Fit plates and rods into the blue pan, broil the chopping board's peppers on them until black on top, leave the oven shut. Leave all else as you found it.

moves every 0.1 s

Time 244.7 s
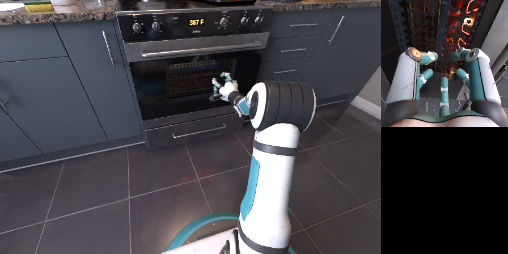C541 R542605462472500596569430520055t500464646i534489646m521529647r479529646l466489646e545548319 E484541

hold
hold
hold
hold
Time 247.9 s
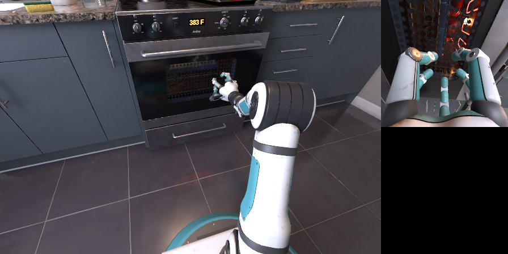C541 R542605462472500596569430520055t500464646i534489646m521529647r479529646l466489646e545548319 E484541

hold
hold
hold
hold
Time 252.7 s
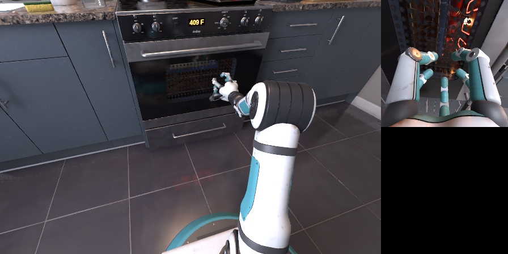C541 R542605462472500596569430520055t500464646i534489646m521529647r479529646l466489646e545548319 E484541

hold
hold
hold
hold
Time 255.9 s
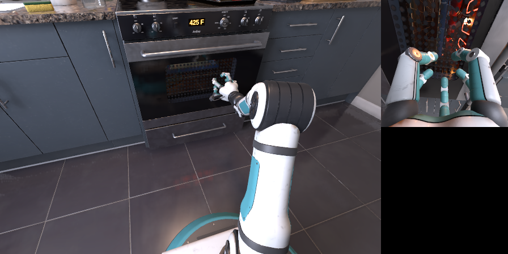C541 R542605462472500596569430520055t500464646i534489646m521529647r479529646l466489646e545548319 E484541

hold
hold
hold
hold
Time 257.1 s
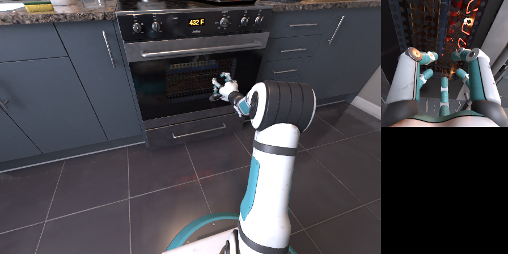C541 R542605462472500596569430520055t500464646i534489646m521529647r479529646l466489646e545548319 E484541

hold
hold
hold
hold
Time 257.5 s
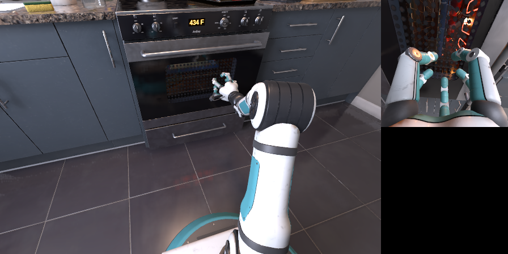C541 R542605462472500596569430520055t500464646i534489646m521529647r479529646l466489646e545548319 E484541

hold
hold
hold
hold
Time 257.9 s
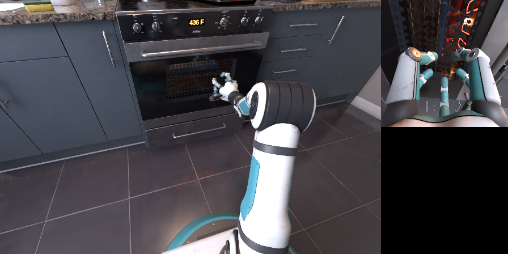C541 R542605462472500596569430520055t500464646i534489646m521529647r479529646l466489646e545548319 E484541

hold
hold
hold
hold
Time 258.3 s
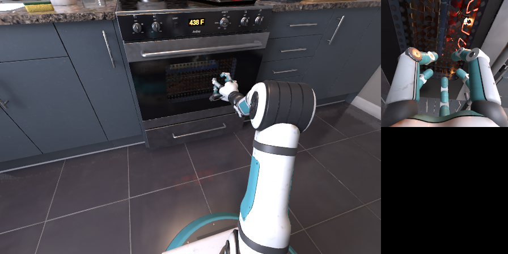C541 R542605462472500596569430520055t500464646i534489646m521529647r479529646l466489646e545548319 E484541

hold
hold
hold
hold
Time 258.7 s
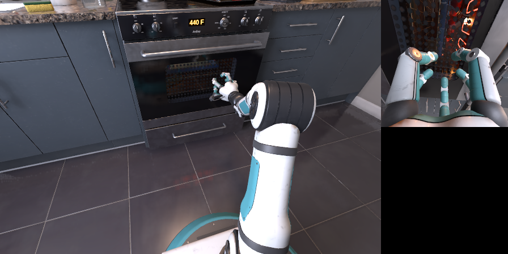C541 R542605462472500596569430520055t500464646i534489646m521529647r479529646l466489646e545548319 E484541

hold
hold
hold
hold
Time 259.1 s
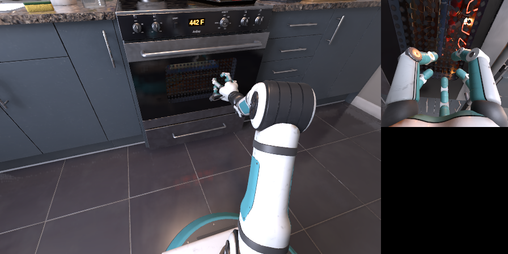C541 R542605462472500596569430520055t500464646i534489646m521529647r479529646l466489646e545548319 E484541

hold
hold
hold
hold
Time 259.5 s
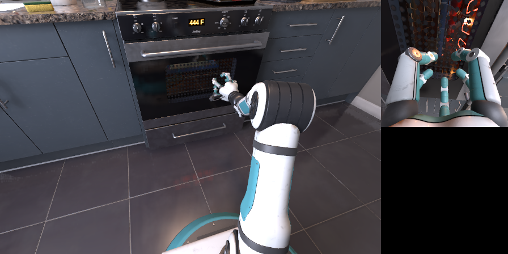C541 R542605462472500596569430520055t500464646i534489646m521529647r479529646l466489646e545548319 E484541

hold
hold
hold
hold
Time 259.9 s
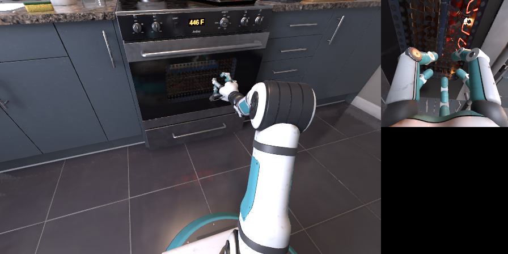C541 R542605462472500596569430520055t500464646i534489646m521529647r479529646l466489646e545548319 E484541

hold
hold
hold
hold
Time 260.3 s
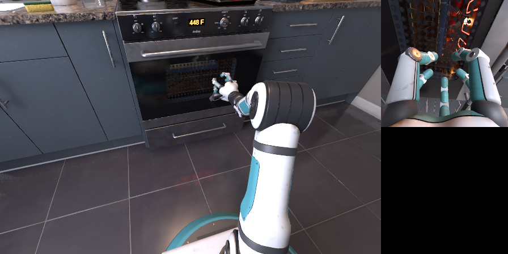C541 R542605462472500596569430520055t500464646i534489646m521529647r479529646l466489646e545548319 E484541

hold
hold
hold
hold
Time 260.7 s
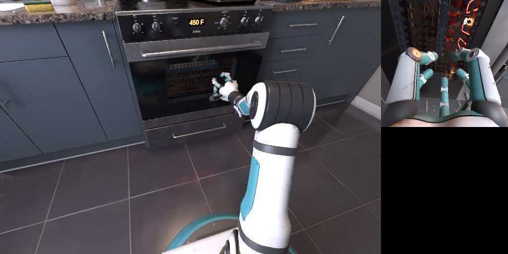C541 R542605462472500596569430520055t500464646i534489646m521529647r479529646l466489646e545548319 E484541

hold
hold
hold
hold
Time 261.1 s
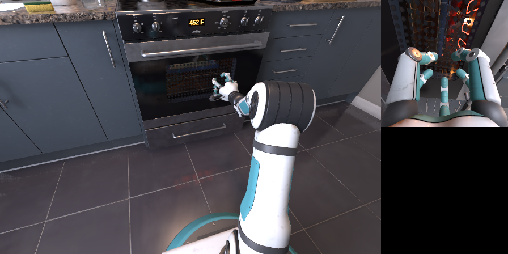C541 R542605462472500596569430520055t500464646i534489646m521529647r479529646l466489646e545548319 E484541

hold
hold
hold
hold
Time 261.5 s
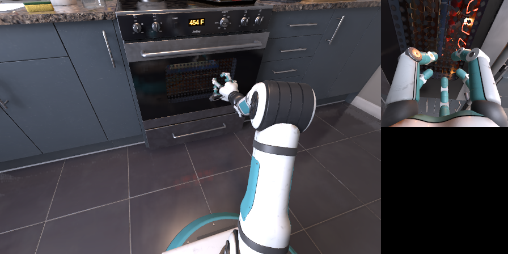C541 R542605462472500596569430520055t500464646i534489646m521529647r479529646l466489646e545548319 E484541

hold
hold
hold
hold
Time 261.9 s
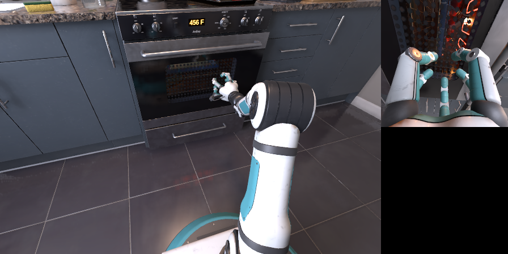C541 R542605462472500596569430520055t500464646i534489646m521529647r479529646l466489646e545548319 E484541

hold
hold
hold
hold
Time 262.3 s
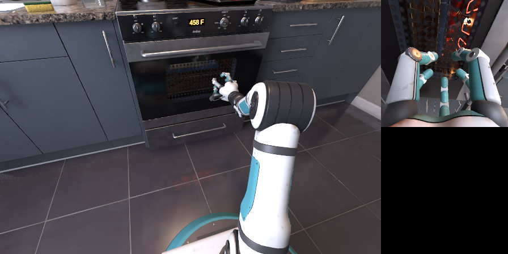C541 R542605462472500596569430520055t500464646i534489646m521529647r479529646l466489646e545548319 E484541

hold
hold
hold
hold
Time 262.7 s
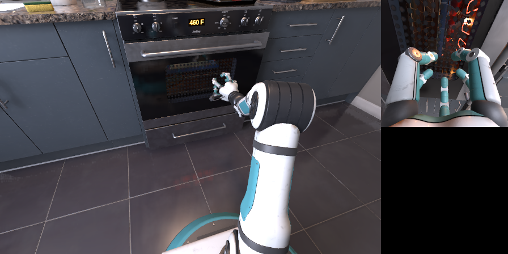C541 R542605462472500596569430520055t500464646i534489646m521529647r479529646l466489646e545548319 E484541

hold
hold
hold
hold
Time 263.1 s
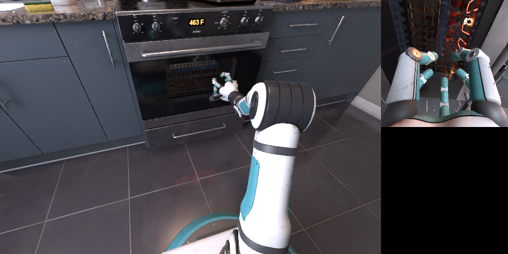C541 R542605462472500596569430520055t500464646i534489646m521529647r479529646l466489646e545548319 E484541

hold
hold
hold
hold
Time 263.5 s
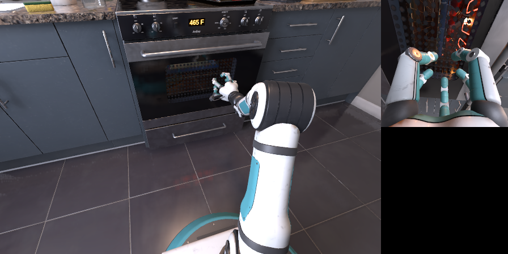C541 R542605462472500596569430520055t500464646i534489646m521529647r479529646l466489646e545548319 E484541

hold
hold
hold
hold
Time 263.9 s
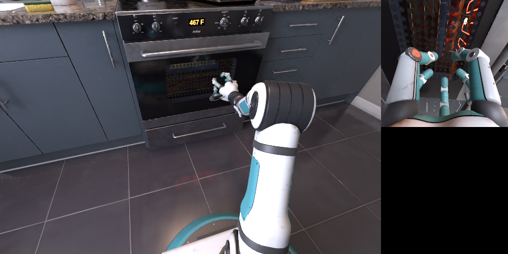C541 R542605462472500596569430520055t500464646i534489646m521529647r479529646l466489646e545548319 E484541

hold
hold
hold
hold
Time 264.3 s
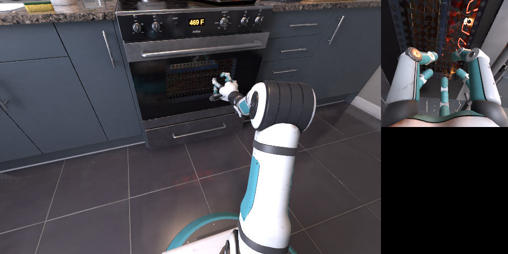C541 R542605462472500596569430520055t500464646i534489646m521529647r479529646l466489646e545548319 E484541

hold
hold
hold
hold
